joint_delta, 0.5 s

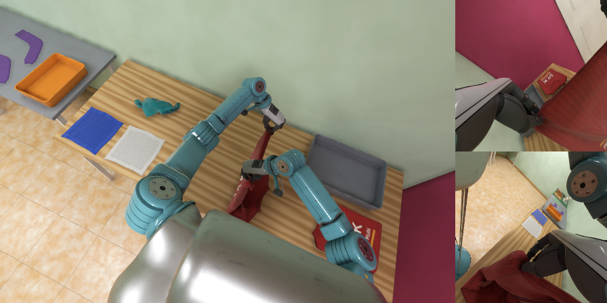R joints 61 -8 -77 74 73 -71 -33, 334 165 489, 4 -11 -99, -30 95 -12, 0, tips 16 42 124, 21 59 124, 2 52 126. L joints 51 23 -19 51 71 -84 -73, 558 239 490, 3 -12 -99, -29 95 -12, 0, tips 16 -31 124, 21 -47 125, 4 -44 124. Torso joints 714. Base. Camera 19 84 1296, 37 24 -90, 68 -73 8

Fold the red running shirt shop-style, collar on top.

R471493543506459463493500t503527487i499486495m502489494 L498494520506481488502500t503470488i497518491m501507495 T448 B500500500
